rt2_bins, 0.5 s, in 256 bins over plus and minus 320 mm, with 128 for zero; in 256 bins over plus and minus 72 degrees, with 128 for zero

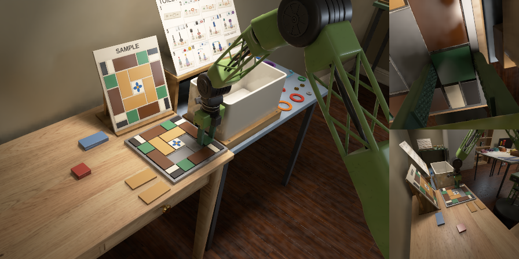R 860 -214 19, 0 0 -100, -6 -100 0, 50. Base. Camera 242 667 890, 48 -63 -61, -74 -66 10

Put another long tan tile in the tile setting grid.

0 128 129 134 128 128 129 132 128 128 128
